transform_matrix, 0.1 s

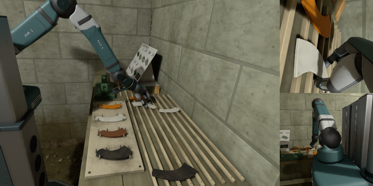R 141 -621 20, -41 -46 -79, 74 -67 1, 13, tips 15 28 124, 16 69 125, 6 44 71. Base. Camera -659 -398 425, 90 -20 -38, -19 -98 5
matrix: 0.533 0.742 -0.406 0.141 0.583 -0.670 -0.460 -0.621 -0.614 0.008 -0.790 0.020; gripper: 0.013; thumb: 0.015 0.028 0.124; index: 0.016 0.069 0.125; middle: 0.006 0.044 0.071
base: 0.000 0.000 0.000

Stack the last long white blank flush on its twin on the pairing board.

matrix: 0.548 0.736 -0.397 0.144 0.584 -0.677 -0.449 -0.619 -0.599 0.014 -0.801 0.039; gripper: 0.000; thumb: 0.018 0.053 0.115; index: 0.019 0.042 0.116; middle: 0.006 0.044 0.068
